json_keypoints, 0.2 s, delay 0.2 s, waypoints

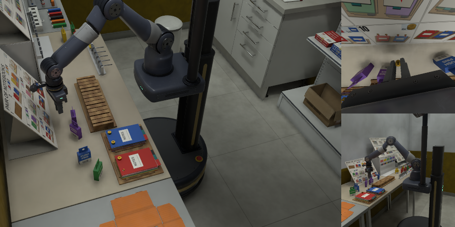R 582 161 64, 0 0 -100, 24 -97 0, 15. Base. Camera 652 1420 1182, -32 -66 -68, -92 38 7
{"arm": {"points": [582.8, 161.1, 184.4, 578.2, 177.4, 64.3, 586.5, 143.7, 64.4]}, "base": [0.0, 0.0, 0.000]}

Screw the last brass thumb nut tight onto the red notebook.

{"arm": {"points": [563.7, 200.4, 248.7, 557.3, 208.7, 128.7, 569.0, 192.4, 128.7]}, "base": [0.7, -0.5, 0.000]}
